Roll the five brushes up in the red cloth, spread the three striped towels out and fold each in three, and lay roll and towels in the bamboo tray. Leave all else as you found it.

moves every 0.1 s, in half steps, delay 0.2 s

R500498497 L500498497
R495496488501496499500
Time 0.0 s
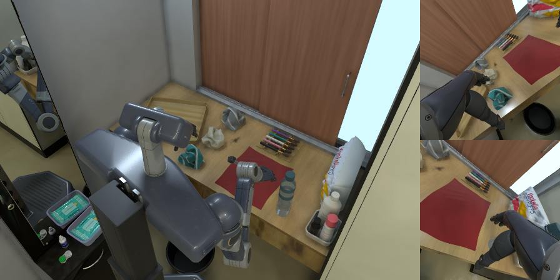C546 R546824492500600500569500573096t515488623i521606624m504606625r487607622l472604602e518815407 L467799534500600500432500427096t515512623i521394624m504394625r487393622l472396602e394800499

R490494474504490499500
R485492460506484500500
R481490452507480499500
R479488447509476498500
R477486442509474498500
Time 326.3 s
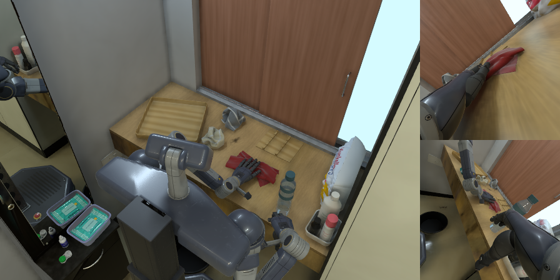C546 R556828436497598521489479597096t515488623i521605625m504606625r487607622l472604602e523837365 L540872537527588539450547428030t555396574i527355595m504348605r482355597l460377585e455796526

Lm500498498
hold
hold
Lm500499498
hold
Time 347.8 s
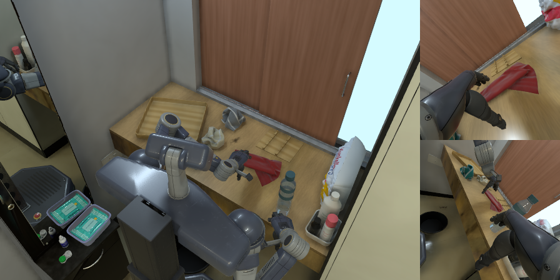C546 R556828436497598521489479597096t515488623i521605625m504606625r487607622l472604602e522837365 L533839529516594530454534418096t516512623i521394624m504393626r488393621l472396602e449775532

L544512555481498509500e523494495
L544512555481498509500e527498494
L544512555481496509500e533504492
L544510555481496509500e539504489
L541512554481498509500
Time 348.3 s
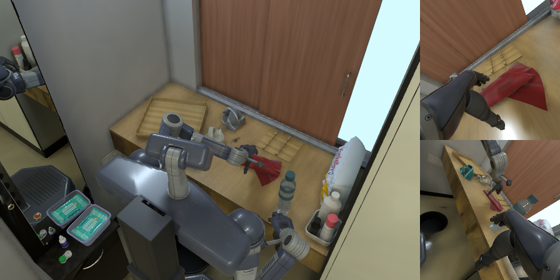C546 R556828436497598521489479597096t515488623i521605625m504606625r487607622l472604602e522837365 L544843543507599513454514412096t515512623i521394624m504393626r488393622l472395602e455775531

L532514541485498508500
L513522518
L501526501
L496526498
L496520498
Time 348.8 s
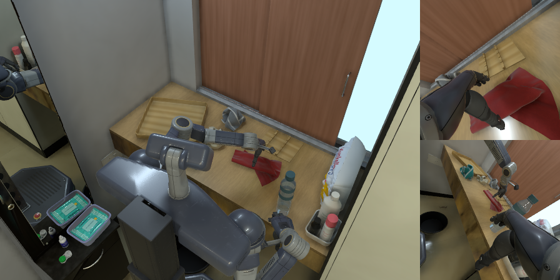C546 R556828436497598521489479597096t515488623i521605625m504606625r487607622l472604602e523837365 L552849553500600500456500410096t515512623i521394624m504393626r488393622l472395602e463778528

hold
hold
L499498499
hold
L499502499
L499510499
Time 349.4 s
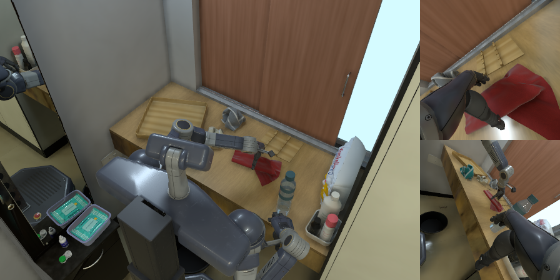C546 R556828436497598521489479597096t515488623i521605625m504606625r487607622l472604602e523837365 L552852553500600501456501410096t515512623i521394624m504393626r488393622l472395602e463780528

L497514500
L497516500
L497516497e503502497
L497516497
L499510499
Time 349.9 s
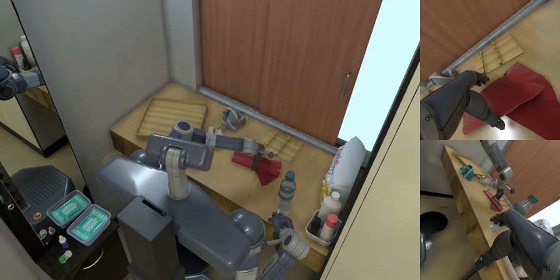C546 R556828436497598521489479597096t515488623i521605625m504606625r487607622l472604602e523837365 L552856553500600501456500410096t515512623i521394624m504393626r488393622l472395602e464782527

hold
hold
Li500503501r500503500l500502502
L497498500t500495502i500505502m500502500
Lt500497501m500504500r500503500
Li500504501m500502500r500502500l500502501
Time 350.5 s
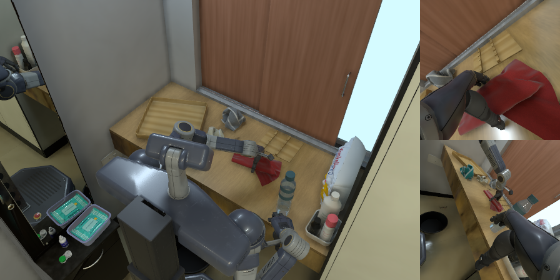C546 R556828436497598521489479597096t515488623i521605625m504606625r487607622l472604602e523837365 L552858553500600501456501410096t515512623i521395624m504393626r488395622l472396602e464782527

L497498497t500494502i500506501m500503500r500507500l500505503
Lt500499500i500497499m499500500r500504500l500503502
Lt500495501i500496499m500501500
Lt500500499m500503500
Li500499499m500504500
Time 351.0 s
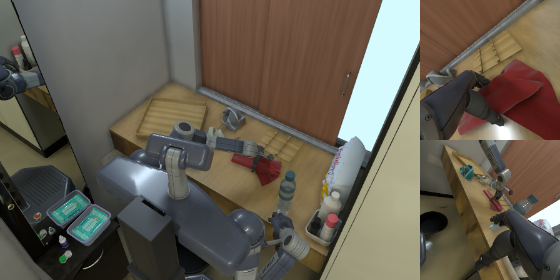C546 R556828436497598521489479597096t515488623i521605625m504606625r487607622l472604602e523837365 L551858553500600501456501410091t515506625i521403627m504397626r488401622l472401605e464782527

L497500497
Lt500501500
hold
Lt500498500m500503500r500502500l500501500
Lt500497501i500492498m500500499
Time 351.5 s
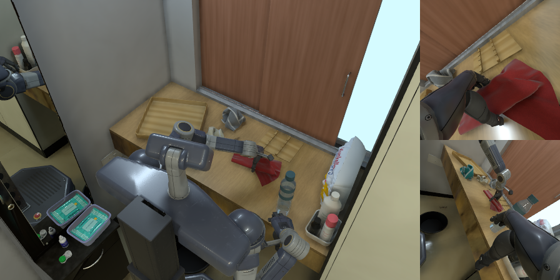C546 R556828436497598521489479597096t515488623i521605625m504606625r487607622l472604602e523837365 L551858552500600501456501410088t515505624i521404627m504400626r488401622l472401605e464782527

Lt500493501i500495499m500501500
Lt500499500i500497498m500501500
hold
Li500502499
Lt500498500i500499500m500501500r500504500l499500500
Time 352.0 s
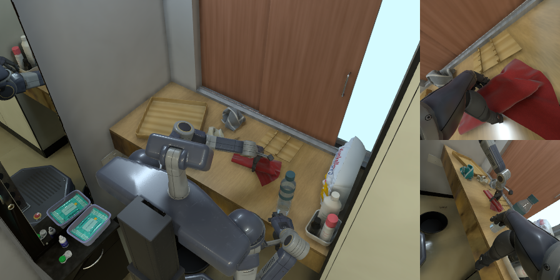C546 R556828436497598521489479597096t515488623i521605625m504606625r487607622l472604602e523837365 L551858552500600501456501410084t515500625i521400626m504402625r488403622l473406607e464782527

Lt500492501i500502501m500503500
Li500503501r500504500
L497498497
Lt500497500m500501500l500499500
Li500501500m500501500r500501500
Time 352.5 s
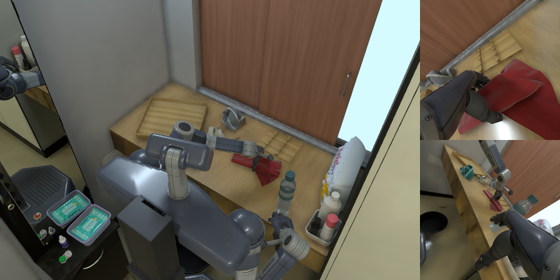C546 R556828436497598521489479597096t515488623i521605625m504606625r487607622l472604602e523837365 L551858552500600501456501410077t515496625i521404626m504405625r488407622l473408608e464782527

L497498497t500498500i500501500
Lt500498500i500502500m500502500r500502500
Ll500501500
Lt500498500
Li500501500m500501500r500502500
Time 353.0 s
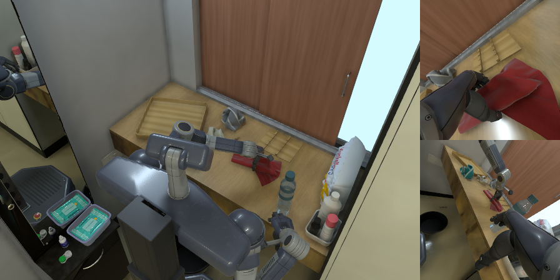C546 R556828436497598521489479597096t515488623i521605625m504606625r487607622l472604602e523837365 L551858552500600501456501410073t515494625i521406626m504407625r488408622l472407608e464782527

L497498497t500498500m500501500
hold
Lt500498500i500501500m500502500l500501501
L497500497
Lt500498500r500502500
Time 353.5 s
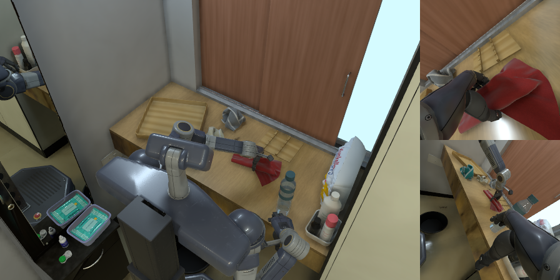C546 R556828436497598521489479597096t515488623i521605625m504606625r487607622l472604602e523837365 L551858552500600501456501410070t515492625i520407626m504408625r488410622l472408608e463782527

Li500501500
Lt500497500l500501500
Lm500501500
L497498497
Lr500502500
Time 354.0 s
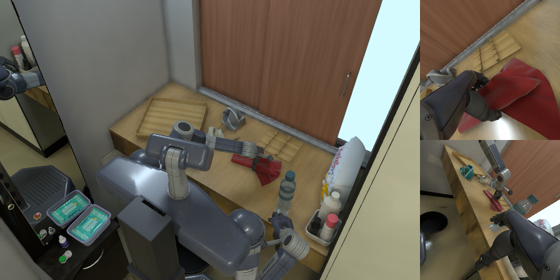C546 R556828436497598521489479597096t515488623i521605625m504606625r487607622l472604602e523837365 L551858551500600501456501410068t516492625i520408626m504409625r488410622l473410609e463782527

L497498497i500501500m500501500
Li500502500m500502500r500502500l500501500
hold
Lt500498499
Lt500497499m500501500r500501500
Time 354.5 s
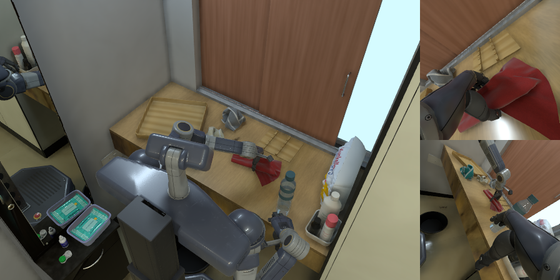C546 R556828436497598521489479597096t515488623i521605625m504606625r487607622l472604602e523837365 L551858551500600501456501410065t516490625i520409626m504411625r488412622l472411609e463782527

Li500502500m500502500r500502500l500501500
Lt500496500i500504500m500503500r500504500l500503500
Lt500496500m500503500l500504500
Lt500495500i500504500m500503500r499504500
Li501503500m500503500l500502500
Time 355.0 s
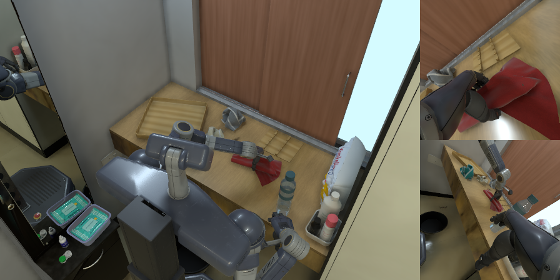C546 R556828436497598521489479597096t515488623i521605625m504606625r487607622l472604602e523837365 L551858551500600501456501410060t516488625i520412626m504414625r488415622l472414609e463782527

Lt500496500i501504500m500503500r500503500l500502500
Lt500496499m500503499r500503500l500503500
Lt500495499i500503499m500503499r500503500
Li500503499m500503499r500503500l500502500
Lt500494500m500504500r500504500l500502500
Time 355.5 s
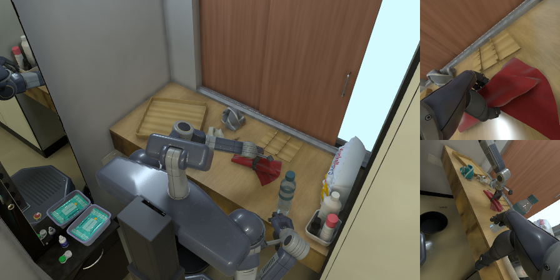C546 R556828436497598521489479597096t515488623i521605625m504606625r487607622l472604602e523837365 L551858551500600501456501410054t516485624i521416626m504417625r487419622l472418609e463782527

Li500503500
Li500503500
Lt499493499i500504500l500501500
Lt499493499i500504500m500503500l500502500
Lt500495499i500504500m500504500r500501500l500503500
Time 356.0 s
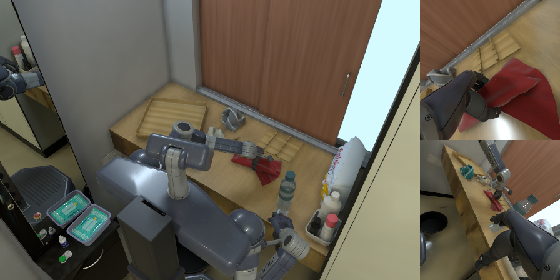C546 R556828436497598521489479597096t515488623i521605625m504606625r487607622l472604602e523837365 L551858551500600501456501410051t516484625i521417625m504419625r487421622l472420609e463782527

Lt500496500l500503500
Li500503500m500503500r500501500l500503500
Lm500502500l500503500
Lt500499500m500502500
Lm500502500l500502500
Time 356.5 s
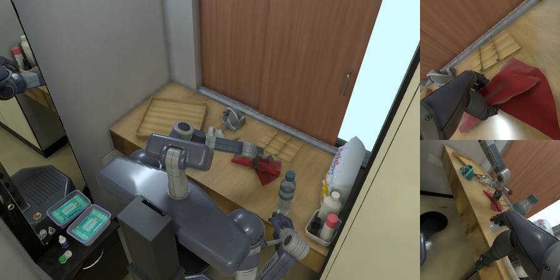C546 R556828436497598521489479597096t515488623i521605625m504606625r487607622l472604602e523837365 L551858551500600501456501410040t515478624i521422625m504424625r487423622l472424609e463782527

Lt500499500
Lt499500500
Ll500501500
hold
hold
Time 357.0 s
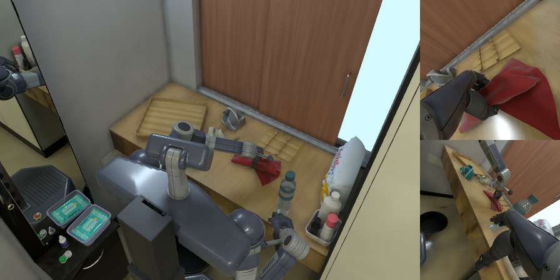C546 R556828436497598521489479597096t515488623i521605625m504606625r487607622l472604602e523837365 L551858551500600501456501410040t515479624i521423625m504425625r487423622l472426609e463782527

hold
Lt501497500i500501500m500502500r500501500
Lt501493499i500504500m500503500
Lt501489498i500506499m500504499r500502499
Lt501489498i500506499m500505499l500501500
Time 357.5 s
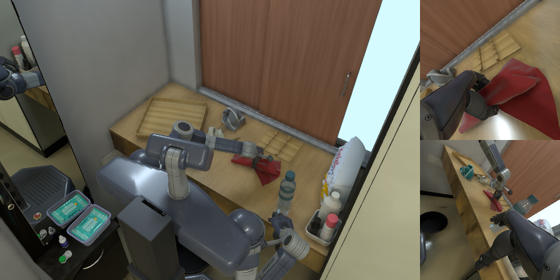C546 R556828436497598521489479597096t515488623i521605625m504606625r487607622l472604602e523837365 L551858551500600501456501410040t515479624i521423625m504425626r487424622l472427609e463782527

Lt501490498i500506499l500502500
Lt500493499i500504500m500504500r500501500l500503500
Lt500494499
Li500504500m500504499l501502500
Lt500494499i500505499m500504499l501502500
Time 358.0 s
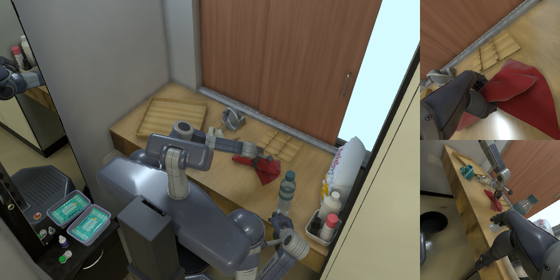C546 R556828436497598521489479597096t515488623i521605625m504606625r487607622l472604602e523837365 L551858551500600501456501410027t516470623i521429625m504429625r487426621l472429609e463782527

Lt500496499m500504499l500503500
Lm500503500
Lt500499500i500501500l500502500
Lt500502501i500500501
Lt500503501l500501500
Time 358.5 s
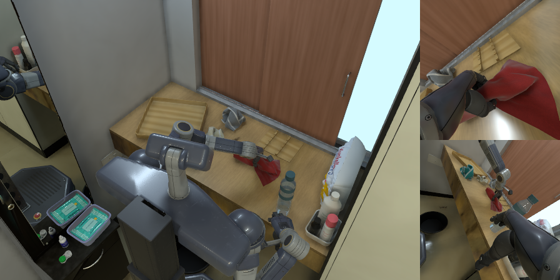C546 R556828436497598521489479597096t515488623i521605625m504606625r487607622l472604602e523837365 L551858551500600501456501410017t516465622i521432624m504434625r487426621l472433609e463782527

L499496499t500503501i500499500l500501500
L499492499l500502500
L497488497t500502501r500499500
L496486498
L496486498t500501500
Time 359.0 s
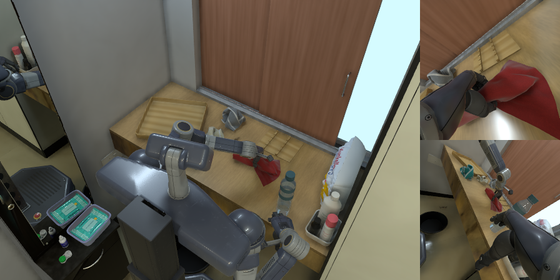C546 R556828436497598521489479597096t515488623i521605625m504606625r487607622l472604602e523837365 L551857551500600501456501410022t515469624i521431625m504434625r487426621l472435609e463782528

L496486498m500500501
L499486499i500500501
L499486499
L497486497
L496486498
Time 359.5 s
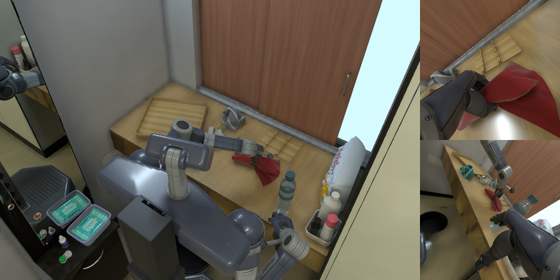C546 R556828436497598521489479597096t515488623i521605625m504606625r487607622l472604602e523837365 L550853551500600501456501410024t515471624i521430626m504434626r487425621l472436609e462780528

L499486499
L499488499
L497490497
hold
L499496499
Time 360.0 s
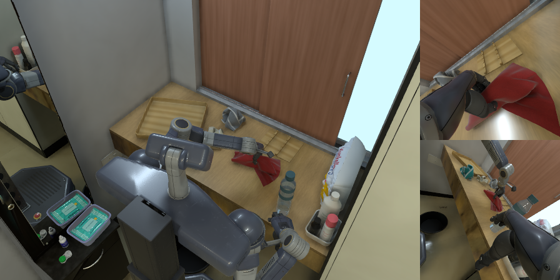C546 R556828436497598521489479597096t515488623i521605625m504606625r487607622l472604602e523837365 L550850550500600501456501410023t515471624i521431626m504434626r487425621l472436609e462779529

hold
hold
hold
hold
L499506499e501498499
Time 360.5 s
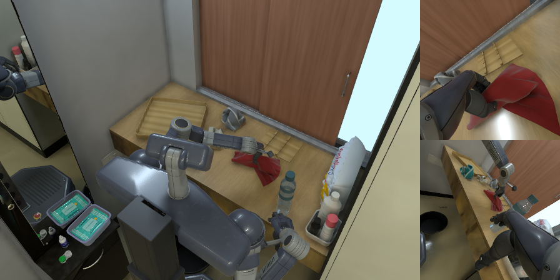C546 R556828436497598521489479597096t515488623i521605625m504606625r487607622l472604602e523837365 L550850550500600501456501410023t515471624i521431626m504434626r487425621l472436609e461779529

L499512499e506500497
L499514499
L497512500t500501501r500499500
L496508498t500507501i500495500m500494500r500495501l500496501
Lt499518501i500485500m500484500r500488501l498481502
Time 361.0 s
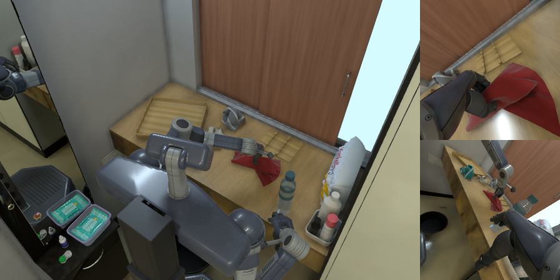C546 R556828436497598521489479597096t515488623i521605625m504606625r487607622l472604602e522837365 L550853550500600501456501410024t515471624i521431626m504434626r487425621l472436609e462779528

Lt500525500i500479500m500478500r500484500l498476500
Ll500480498
Lt500512499m500488499l502490498
Ll502496499
Lm500497500l501497499
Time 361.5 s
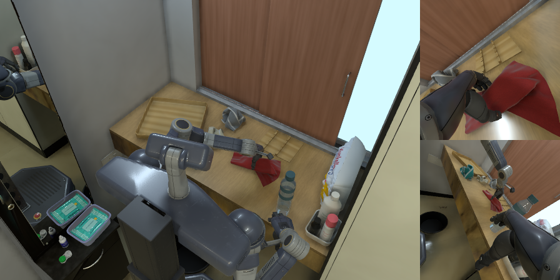C546 R556828436497598521489479597096t515488623i521605625m504606625r487607622l472604602e522837365 L550853550500600501456501410069t515495625i521410626m504412626r487409621l471411609e462780528

hold
Ll500498499
hold
hold
hold
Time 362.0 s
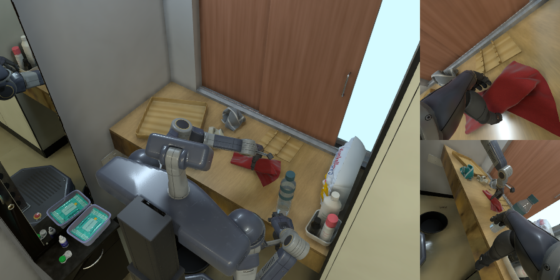C546 R556828436497598521489479597096t515488623i521605625m504606625r487607622l472604602e522837365 L550853550500600501456501410075t515498624i521409626m504408625r487408621l473409608e462780528

hold
hold
hold
hold
hold
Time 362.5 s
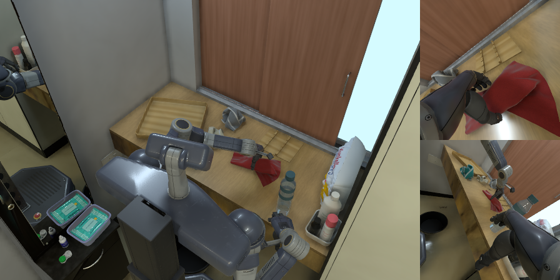C546 R556828436497598521489479597096t515488623i521605625m504606625r487607622l472604602e522837365 L550853550500600501456501410075t515498624i521409626m504408625r487408621l473410609e462779528

L499496499t500504500i500495500m500496500r500496500l499493497
L499488499t500512500i500489500m500487500r500491500l499488495
L501478499500498500500t500513499i500489499m500486500r500487500
L500474497500496500500i500493499l500492496
L500474497500496500500i500496499r500494500l500495497
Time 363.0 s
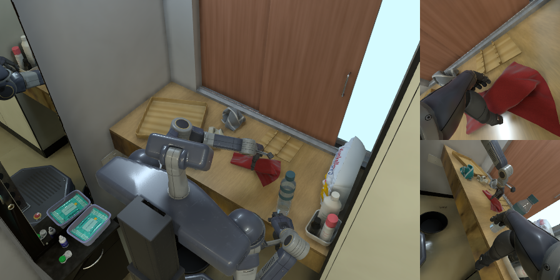C546 R556828436497598521489479597096t515488623i521605625m504606625r487607622l472604602e522837365 L550851550500600501456501410096t515508624i521399625m504397626r487399622l472401605e462778529

L500474497500496500500i500497499
L502474496l499496498
L502476496500498500500
L503476497500496500500
L517478495500490500500e529486490
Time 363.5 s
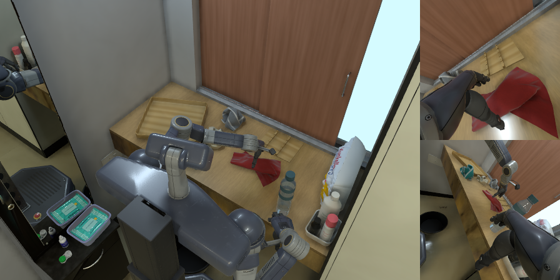C546 R556828436497598521489479597096t515488623i521605625m504606625r487607622l472604602e522837365 L551844550500600501459500409096t515512623i521395625m504394626r487393622l472397603e462776529

L531482493500484500500
L540484491500484500500
L541482492500484500500
L540482491501484499500
L536484492501484499500
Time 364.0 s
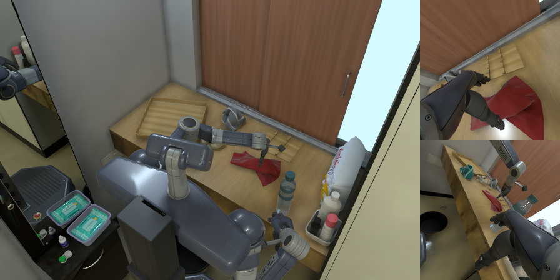C546 R556828436497598521489479597096t515488623i521605625m504606625r487607622l472604602e523837365 L558840548500600500470500405096t515512623i521396625m504394626r487393622l472395602e471774525

L520490495
L506496497
hold
hold
hold
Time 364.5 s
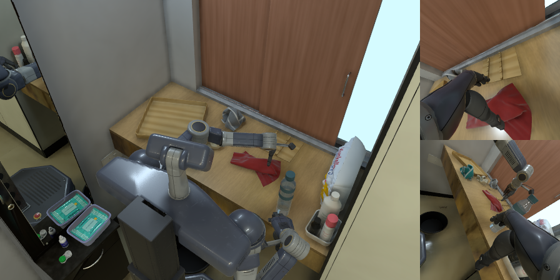C546 R556828436497598521489479597096t515488623i521605625m504606625r487607622l472604602e523837365 L565837547500600501478501402096t515512623i521396625m504394626r487393622l472395602e481774519

hold
hold
hold
hold
L496498498
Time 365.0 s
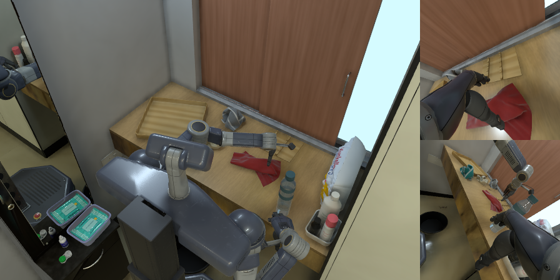C546 R556828436497598521489479597096t515488623i521605625m504606625r487607622l472604602e523837365 L565837547500600501478501402096t515512623i521396625m504394626r487393622l472395602e480774519

hold
L497498500
hold
hold
hold
